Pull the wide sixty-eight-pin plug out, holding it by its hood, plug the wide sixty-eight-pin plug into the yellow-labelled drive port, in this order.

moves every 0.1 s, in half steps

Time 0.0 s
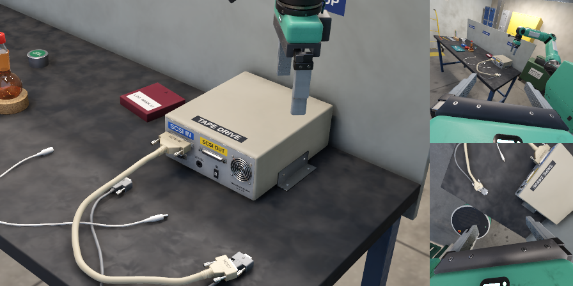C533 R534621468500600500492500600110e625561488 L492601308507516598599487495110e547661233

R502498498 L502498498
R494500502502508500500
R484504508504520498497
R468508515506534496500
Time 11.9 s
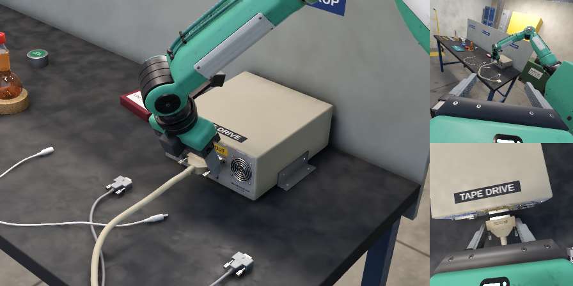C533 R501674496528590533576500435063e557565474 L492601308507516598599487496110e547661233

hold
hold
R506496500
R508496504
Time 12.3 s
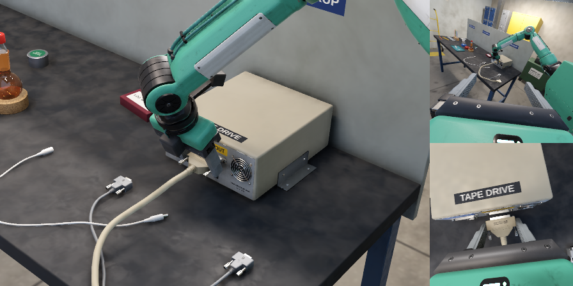C533 R501674496528590533576500435063e557564474 L492601308507516598599487496110e547661233

R510496506
R508496504
R510500506502498498500
R512500508
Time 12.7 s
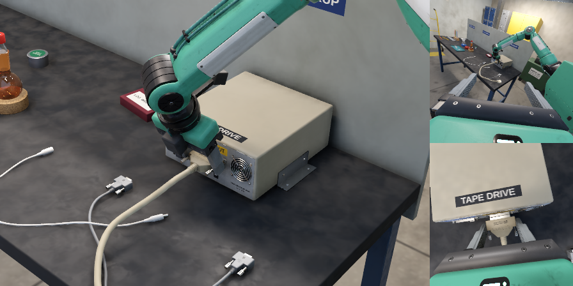C533 R502674497528590533577500436063e558564474 L492601308506516598599487496110e547661233

R516502510502500498500
R518502514
hold
R518502512
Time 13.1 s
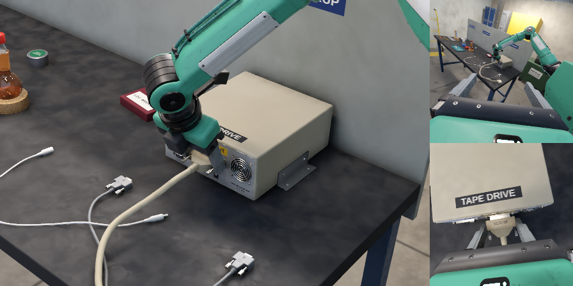C533 R502674498527590533577500436063e559564475 L492601307506516599599487496110e547661233

hold
R518502512504502496500
hold
hold
R520504516
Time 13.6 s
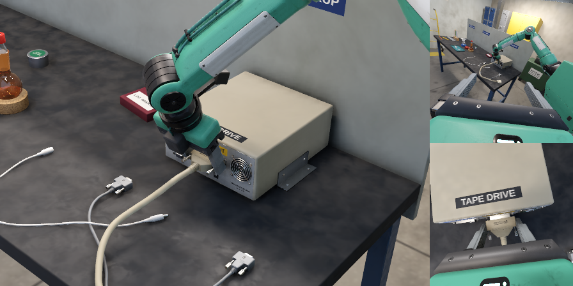C533 R502674498527590533577501436063e559564475 L491601308507516599599487495110e547661233

R522504518
R524504521504500494500
R525506523
R524506521
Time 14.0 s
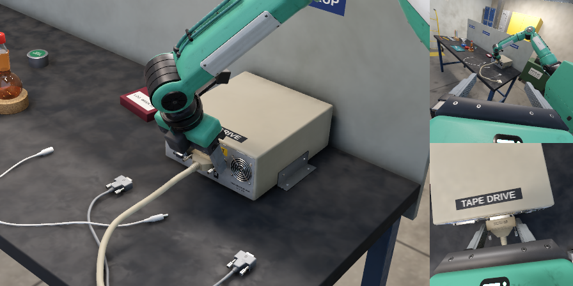C533 R503674498527590533577501436063e560564475 L492601307507516599599487496110e547661233

hold
R518502512
R510500506502500496500
R504498500500500498500
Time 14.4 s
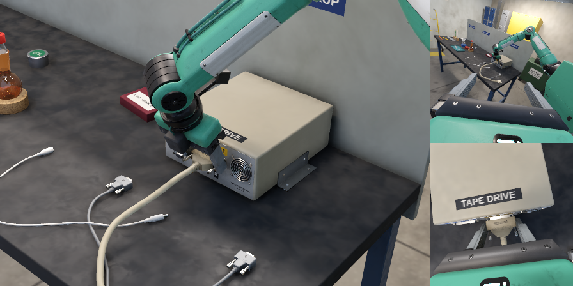C533 R503674498527590533577501436063e560564475 L492601308507516598599487495110e547661233

R502496496
R502496496500500498500
R500496496
hold
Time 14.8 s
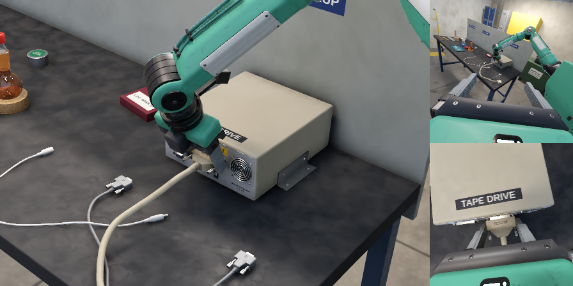C533 R503674498528590533576500436063e559564475 L492601308507516598599487496110e547661233

R500496494
R500496494498500500506
R500496496
R502498498500500500523
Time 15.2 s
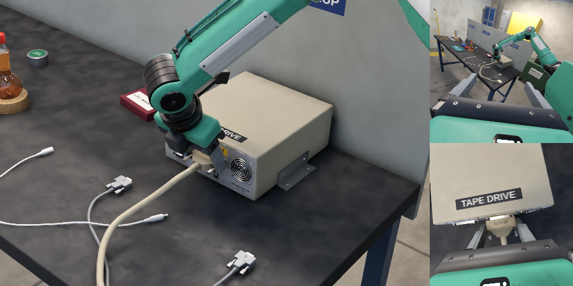C533 R503674498528590534576500436063e559564475 L492601308506516598599487496110e547661233

R502498498
R506498500 L502498500
R504492498
R500482494 L504498500
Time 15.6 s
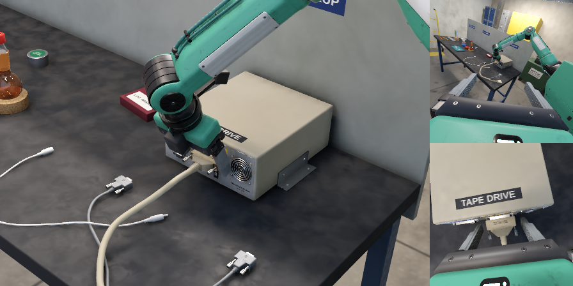C533 R502674498528590534576500436086e559564475 L492601308507516598599487496110e547661233

R490460486
R483440476e498474480
R477420467e502470480
R473404463500500500500e512478492
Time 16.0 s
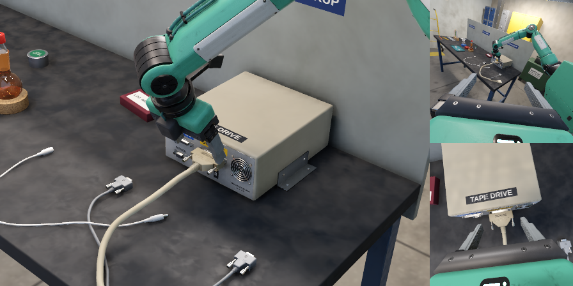C533 R499663494528590534577500436086e560559472 L492601308507516598599487496110e547661233

R473402465e510480492
R475410467e506490496
R479426474e502496498
R484446480e496496496
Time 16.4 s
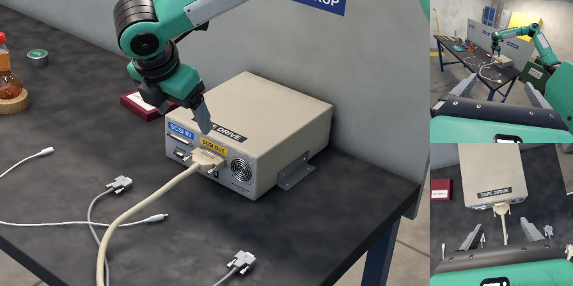C533 R494646488528590533577500436086e563556472 L492601308507516598599487496110e547661233

R492468488
hold
hold
hold
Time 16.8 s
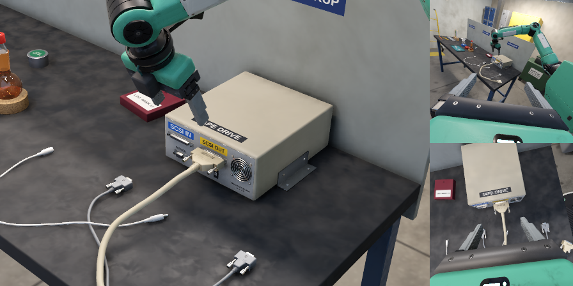C533 R492640486528590533576500436086e563555471 L492601308507516598599487496110e547661233

hold
hold
hold
hold
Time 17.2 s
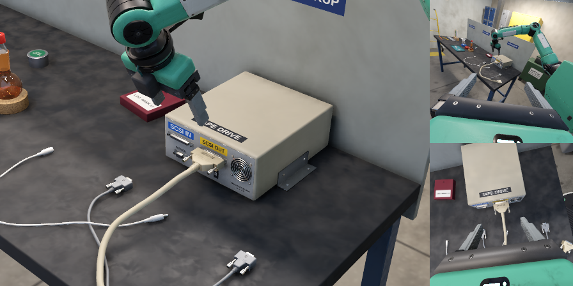C533 R492640486528590533576500436086e563555471 L492601308507516598599487496110e547661233

hold
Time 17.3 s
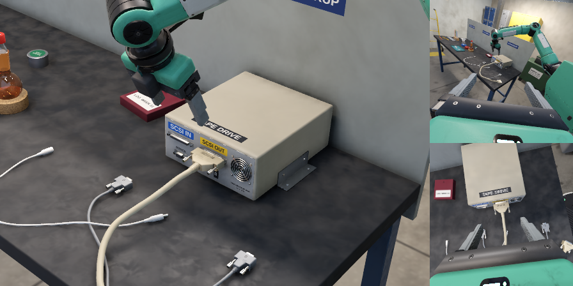C533 R492640486528590533576500436086e563555471 L492601308507516598599487496110e547661233

hold
hold
hold
hold
R502496500
hold
hold
R504498498
done
